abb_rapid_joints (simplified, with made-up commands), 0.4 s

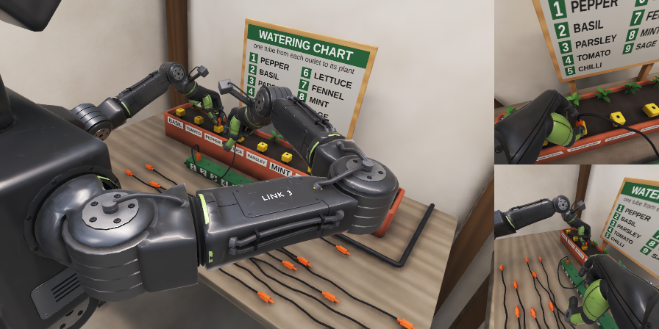R joints 92 38 -89 98 99 -46 27, 496 -10 229, -24 37 -90, 78 62 5, 26, tips 16 18 106, 16 76 108, 6 43 74, -10 41 66, -21 39 60. L joints 59 16 -19 54 42 -67 21, 714 185 146, 4 -48 -88, -99 -11 1, 2, tips 15 -34 124, 17 -58 125, 7 -45 63, -10 -43 56, -22 -42 51. Torso joints 414. Base. Camera -97 -470 664, 70 45 -56, 58 -81 8
T_ROB_R: MoveAbsJ [91.9,38.4,-88.6,98.1,99.1,-46.3,27.0], v10, fine, tool0;
T_ROB_R: g_MoveTo 26.3;
T_ROB_R: Set_thumb [16.4,18.2,106.5];
T_ROB_R: Set_index [16.3,75.6,107.8];
T_ROB_R: Set_middle [6.5,43.2,73.7];
T_ROB_R: Set_ring [-9.8,40.7,66.3];
T_ROB_R: Set_little [-21.4,38.7,59.7];
T_ROB_L: MoveAbsJ [59.5,15.7,-19.0,53.8,41.5,-66.9,21.3], v10, fine, tool0;
T_ROB_L: g_MoveTo 2.2;
T_ROB_L: Set_thumb [14.9,-34.1,123.8];
T_ROB_L: Set_index [16.9,-58.0,124.6];
T_ROB_L: Set_middle [6.8,-44.7,62.6];
T_ROB_L: Set_ring [-9.8,-43.1,56.2];
T_ROB_L: Set_little [-21.7,-41.6,51.0];
Set_torso [414.4];
Set_base [0.0,0.0,0.0];

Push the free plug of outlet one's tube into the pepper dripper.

T_ROB_R: MoveAbsJ [91.9,38.3,-88.6,98.1,99.2,-46.3,26.9], v10, fine, tool0;
T_ROB_R: Set_thumb [16.0,17.9,107.4];
T_ROB_R: Set_index [16.3,75.6,107.9];
T_ROB_R: Set_middle [6.5,43.2,73.8];
T_ROB_R: Set_ring [-9.9,40.7,65.8];
T_ROB_R: Set_little [-21.0,39.2,59.3];
T_ROB_L: MoveAbsJ [60.1,16.2,-18.7,53.6,42.0,-67.6,20.9], v30, fine, tool0;
T_ROB_L: g_MoveTo 22.1;
T_ROB_L: Set_thumb [15.7,-19.2,123.9];
T_ROB_L: Set_index [15.9,-72.5,124.6];
T_ROB_L: Set_middle [6.8,-43.7,68.6];
T_ROB_L: Set_ring [-9.9,-43.1,60.2];
T_ROB_L: Set_little [-20.7,-38.6,54.0];
Set_base [-0.2,-0.1,0.0];
